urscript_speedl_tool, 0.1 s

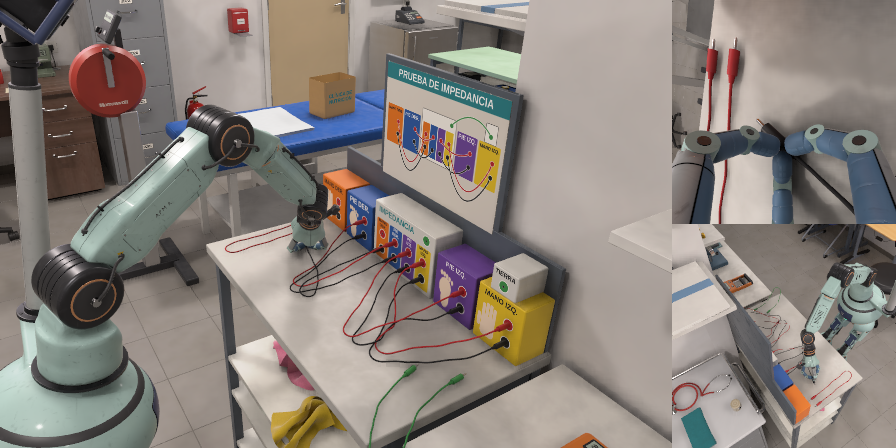R -78 811 1413, -11 81 58, 15 59 -80, 7, tips 0 -13 131, 10 4 132, -9 4 132. Camera 1677, 0 47 88, 100 -1 0

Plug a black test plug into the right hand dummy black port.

speedl(in_tool([-0.001, -0.021, -0.027, 0.00, 0.00, 0.00]), a=5)
rq_move(255)
set_thumb([0.000, 0.000, 0.000])
set_index([0.000, 0.000, 0.000])
set_middle([0.000, 0.000, 0.000])
